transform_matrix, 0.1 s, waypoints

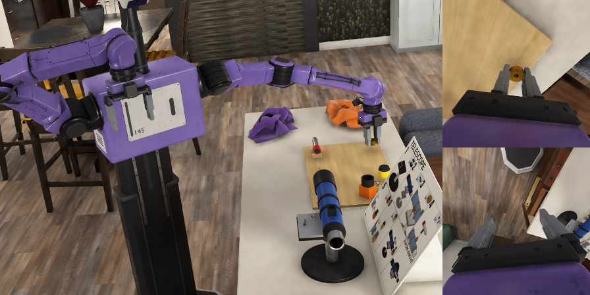R 333 -132 452, 0 0 -100, 0 100 0, 94. L 215 794 49, 1 -1 -100, 17 99 -1, 28. Base. Camera 1837 -562 1064, -82 37 -43, 46 88 -12
right matrix: -1.000 -0.001 0.000 0.333 -0.001 1.000 0.000 -0.132 0.000 0.000 -1.000 0.452; gripper: 0.094
left matrix: -0.986 0.169 0.006 0.215 0.169 0.986 -0.007 0.794 -0.007 -0.006 -1.000 0.049; gripper: 0.028
base: 0.000 0.000 0.000

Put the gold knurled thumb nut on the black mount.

right matrix: -1.000 -0.002 0.000 0.333 -0.002 1.000 0.001 -0.133 0.000 0.001 -1.000 0.451
left matrix: -1.000 -0.021 0.000 0.259 -0.021 1.000 -0.004 0.730 0.000 -0.004 -1.000 0.112; gripper: 0.000
base: 0.001 0.000 0.001
